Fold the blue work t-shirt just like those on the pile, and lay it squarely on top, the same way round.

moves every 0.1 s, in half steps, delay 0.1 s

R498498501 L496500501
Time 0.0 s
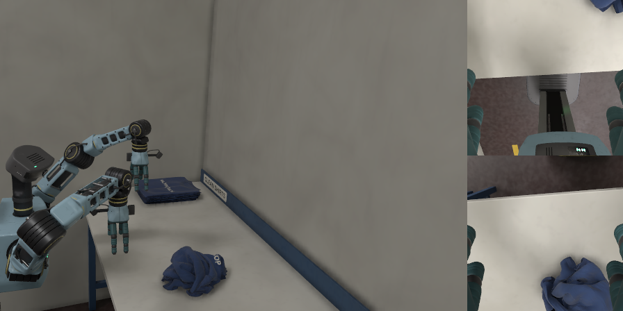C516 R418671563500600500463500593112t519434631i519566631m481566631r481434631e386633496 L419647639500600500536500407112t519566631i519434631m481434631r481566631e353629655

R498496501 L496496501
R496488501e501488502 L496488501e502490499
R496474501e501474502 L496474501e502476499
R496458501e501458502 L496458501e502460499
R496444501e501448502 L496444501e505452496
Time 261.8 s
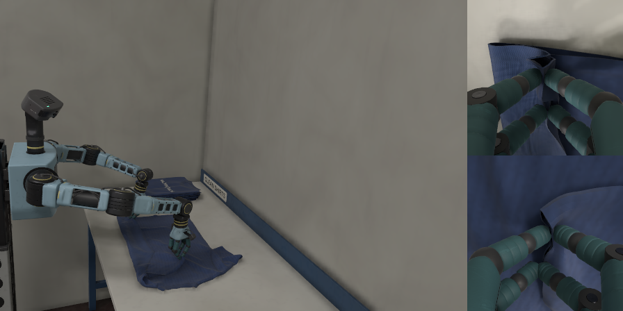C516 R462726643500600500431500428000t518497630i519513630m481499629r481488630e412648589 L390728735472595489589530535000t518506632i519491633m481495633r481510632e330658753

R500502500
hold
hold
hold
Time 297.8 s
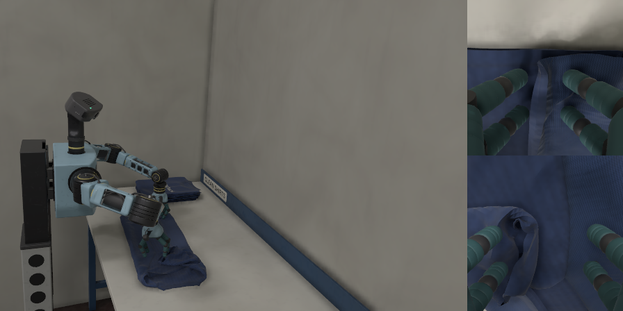C516 R438723640517598503402516512070t518457631i519543631m481543631r481457631e439644566 L423731746500600500593500537028t518522631i519478631m481478631r481522631e352659772

R496480495 L485500495
R496480495 L485498495
R496480495 L484498493
R496482495 L484498493
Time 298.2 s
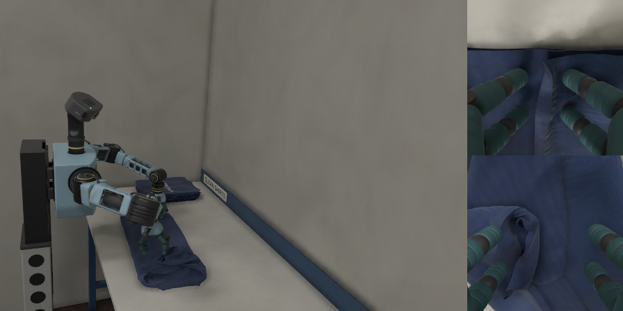C516 R438720639517598503402516512070t518457631i519543631m481543631r481457631e438643565 L420731746500600500593500537028t518522631i519478631m481478631r481522631e351659773

R496482495 L485500495
R496482495 L485500495
R496480495 L487500494
R497480493 L487498494
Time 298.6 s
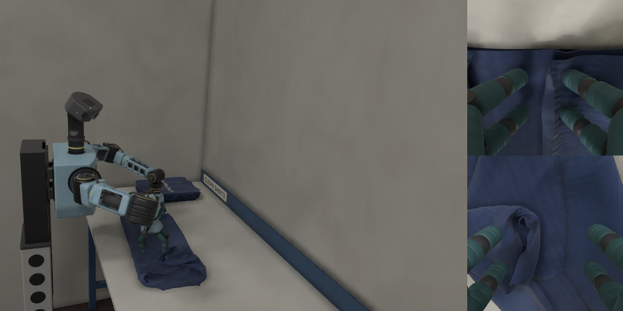C516 R437718638517599503402516512070t518457631i519543631m481543631r481457631e437642564 L418731745500600500593500537028t518522631i519478631m481478631r481522631e349659773

R505480485499494503500 L487492499
R515482477498488505500e482486475 L486484503
R522480470498484505500 L487478510
R526480468498484505500 L489476511
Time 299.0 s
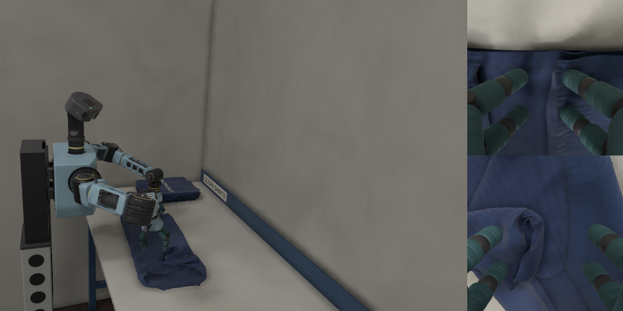C516 R438714636515599503401515508070t518457631i519543631m481543631r481457631e436641561 L416730745500600500593500537028t518522631i519478631m481478631r481522631e348659774

R525480466498482505500 L489478511
R527480466497482508500 L490478513
R527480466497482508500 L488478513
R527480466497482508500 L488476513
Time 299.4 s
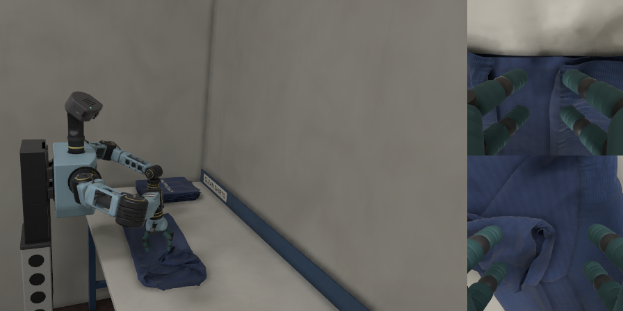C516 R443711631511599504401511498070t518457631i519543631m481543631r481457631e431640555 L415727747500600500593500537028t518522631i519478631m481478631r481522631e345657775

R525480466496482506500 L487476511
R525480466496482506500 L489476511
R526480468496482506500 L489476511
R528480467497484508500 L490478513
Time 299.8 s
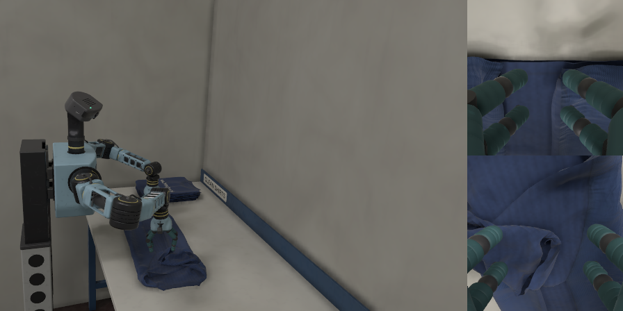C516 R447708625507600503401507488070t518457631i519543631m481543631r481457631e427640551 L413723749500600500593500537028t518522631i519478631m481478631r481522631e343655775

R525480466497484508500 L490478513
R525480466497482508500 L490478513
R525478466496482506500 L487476511
R526480468496482506500 L487478511
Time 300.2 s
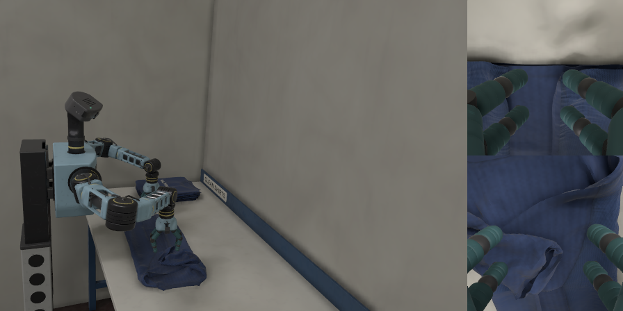C516 R452705620502600502402503478070t518457631i519543631m481543631r481457631e424640548 L412719751500600500593500537028t518522631i519478631m481478631r481522631e340653776

R518486476 L490484508
hold
R502496495
hold
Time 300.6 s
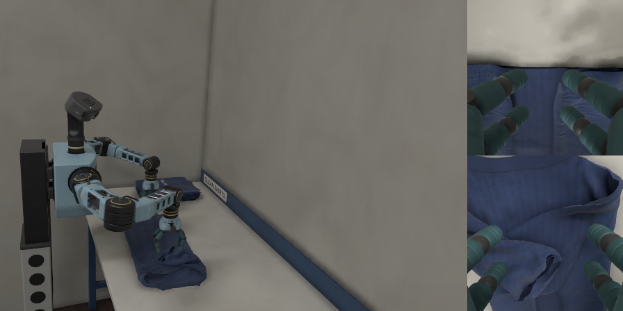C516 R455703616500600500404500472070t518457631i519543631m481543631r481457631e423640547 L411717752500600500593500537028t518522631i519478631m481478631r481522631e338652776

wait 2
R493508520500512500500t500505500i500495500m500495500r500506500
R490516540500526500500
R486522557500536500500t500505500i500495500m500495500
R486522563500540500500t500505500i500495500m500495500r500505500
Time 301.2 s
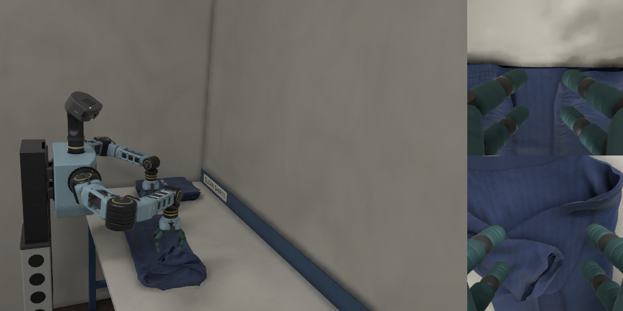C516 R454704619500600500403500477063t518460631i519540631m481541631r481460631e425640549 L411717752500600500593500537028t518522631i519478631m481478631r481522631e338652776

R485524564502540499500i500495500m500495500r500504500e546488551
R485524564502540499500r500505500
R485524564502540499500t500508499i500487498m500487498r500513498
R485522564502542499500t500503500i500495500m500495500r500505500
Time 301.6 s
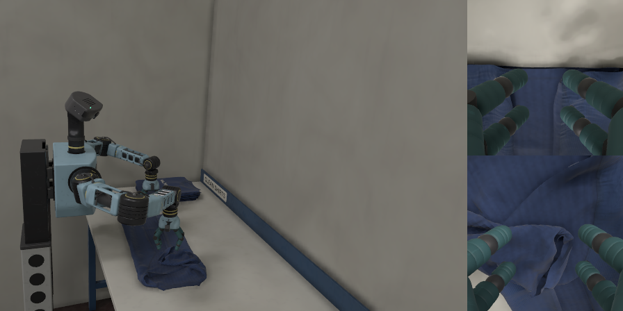C516 R452708629500600500400500499054t518465631i519535631m481536631r481465631e432638557 L411717752500600500593500537028t518522631i519478631m481478631r481522631e338652776

R485524564502542499500t500499500i500502500m500501500r500498500
R484524562502540499500r500494501
R489530554502534499500
R491536542502528499500i500502500
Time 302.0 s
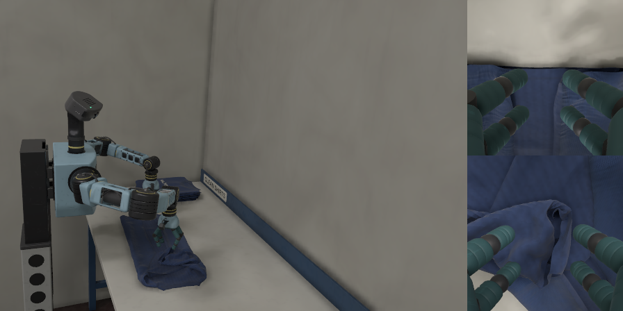C516 R450712639500600500402500522049t518467631i519532631m481532631r481468631e439638566 L411717752500600500593500537028t518522631i519478631m481478631r481522631e338652776

R496542534500524500500
R496544527500522500500 L499498498
R497542519
R497540510502508499500e510514520
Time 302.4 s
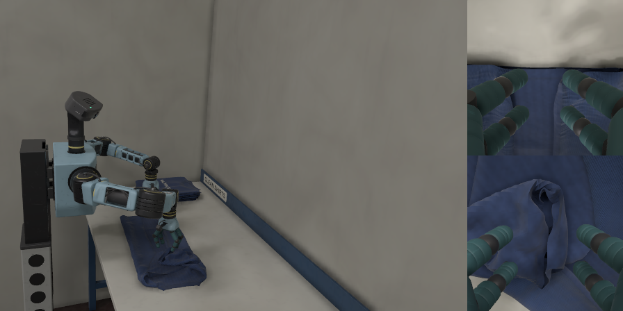C516 R449718646500600499407500536052t518466631i519534631m481534631r481466631e443640573 L411717752500600500593500537028t518522631i519478631m481478631r481522631e338652776

R499538503e505510513
R497538499
R499538498
R499536498
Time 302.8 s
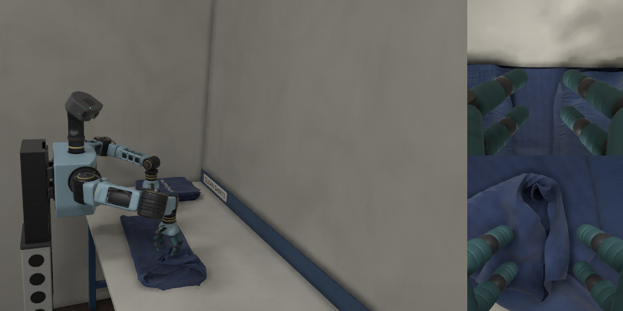C516 R449725647500600500408500540052t518466631i519534631m481534631r481466631e444642576 L411717752500600500593500537028t518522631i519478631m481478631r481522631e338652776

R499524498
R497514499
R497504499
hold
